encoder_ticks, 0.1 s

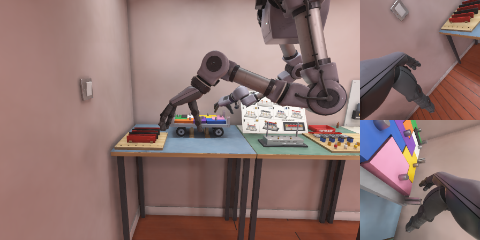R joints -40 26 99 -50 -41 51, 251 -508 115, 0 -64 -76, 99 -11 9, 96, tips 15 -11 123, 26 105 124, 5 101 126, -11 40 66, -27 37 59. L joints -22 7 134 1 -76 0, 340 301 222, -1 9 -100, -100 4 2, 96, tips 15 12 123, 26 -105 124, 5 -106 125, -16 -106 122, -40 -102 103. Torso joints 649. Base. Camera 177 947 415, 25 -94 -24, -97 -26 0
1591,2348,3177,1481,1584,2626,96,15,-11,123,26,105,124,5,101,126,-11,40,66,-27,37,59,1795,2123,3575,2056,1185,2051,96,15,12,123,26,-105,124,5,-106,125,-16,-106,122,-40,-102,103,649,0,0,2048

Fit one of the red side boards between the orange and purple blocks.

1591,2348,3177,1481,1583,2626,96,15,-12,123,26,106,124,5,106,125,-11,40,66,-27,37,60,1795,2123,3575,2056,1185,2051,96,15,12,123,26,-105,124,5,-106,125,-16,-106,122,-40,-102,103,649,0,0,2048
